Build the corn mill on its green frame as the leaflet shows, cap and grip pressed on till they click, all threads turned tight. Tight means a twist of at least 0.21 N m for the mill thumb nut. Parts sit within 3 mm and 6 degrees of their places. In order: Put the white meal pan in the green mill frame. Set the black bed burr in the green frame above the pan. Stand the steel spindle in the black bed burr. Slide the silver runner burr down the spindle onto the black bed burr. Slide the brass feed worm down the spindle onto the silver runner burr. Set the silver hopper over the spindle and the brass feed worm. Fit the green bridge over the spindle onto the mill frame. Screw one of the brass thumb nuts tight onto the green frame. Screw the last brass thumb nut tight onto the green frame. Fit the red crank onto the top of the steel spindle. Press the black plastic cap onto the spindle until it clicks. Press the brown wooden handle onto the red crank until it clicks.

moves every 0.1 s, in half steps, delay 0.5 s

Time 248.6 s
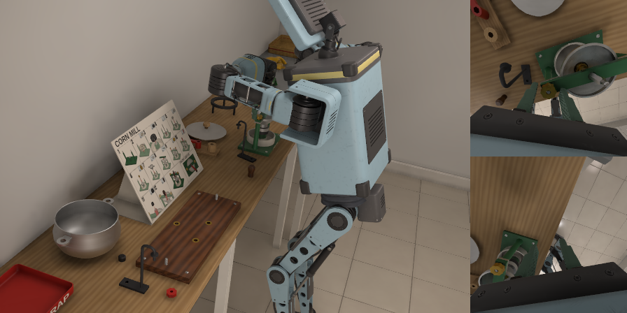C527 R595711805500600501598500520043e670655818 L549714749500600500578500563043e508653684

R429484455500430500500 L485428460500490500500
R434484459500430500500 L477436435500482498500
R438484458500430500500e410498507 L467458412498472498500
R440484459500430502500 L461482401498464498500
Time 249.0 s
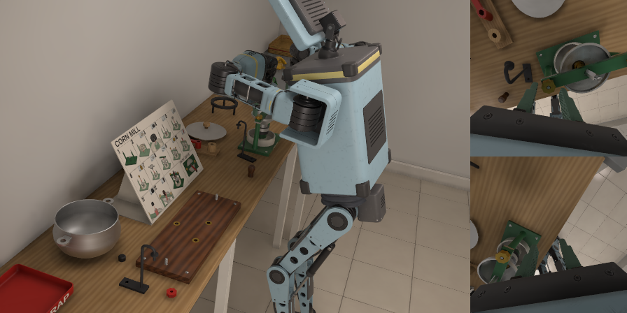C527 R587709801500600501592500540043e663656821 L549708748500600500578500563043e508651683

R441484463500430502500 L460494397498458498500e459490402
R443486465500430500500 L462500397497456496500e466494396
R445488465500430500500 L462500397495454497500e471498389
R445488465500430500500 L462500397497452496500e481500388
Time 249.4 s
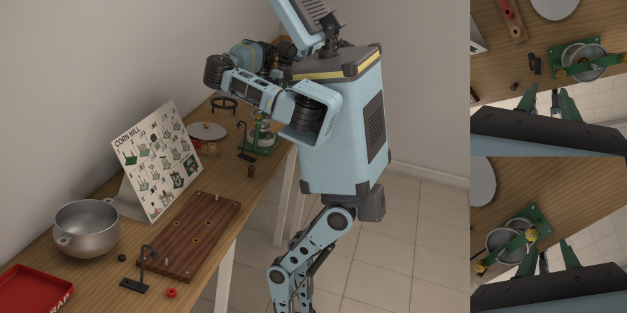C527 R572705791500600500559500581043e642658826 L545694738501600500571499570043e504644676

R448492466500428500500 L462502397497450496500
R448494466500428500500 L460500397497448496500
R448498466500430500500 L460500397497446496500
R448504466500430500500 L462500399499446496500
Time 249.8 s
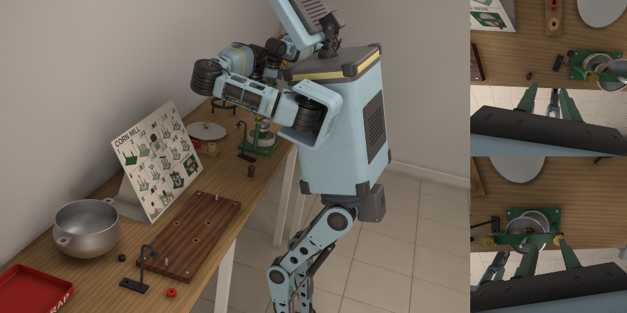C527 R559702783500600500510500599043e625658826 L537693716502600500546499589043e495642654

R450510468500430502500e445500477 L463500401499444496500e532508367
R450514468500430502500 L463500401499442496500e546508366
R450516468500430500500 L463498401499442496500
R450520468500428500500 L460500399501440496500
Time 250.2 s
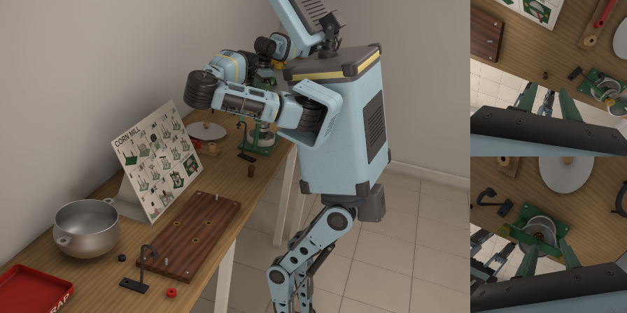C527 R547700775500600500458500591043e609658822 L528693693505600500509500600043e491643628

R452524468500430500500 L458502400502440498500
R452526470500430502500 L460500399502440498500
R452528470498430502500 L461498401502440498500
R450530468498428500500e456508467 L459500402502438498500
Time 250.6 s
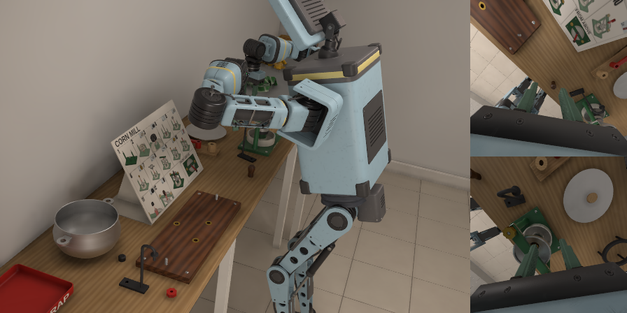C527 R538702769500600500422500563043e597658817 L521693674507600503472500596043e498645599

R448532468500428500500e455504463 L457506400502438498500
R446532467500428502500 L453512403502438498500
R445530465500428502500 L449518405504438499500
R445536465500430502500 L446528410504440499500e568520470
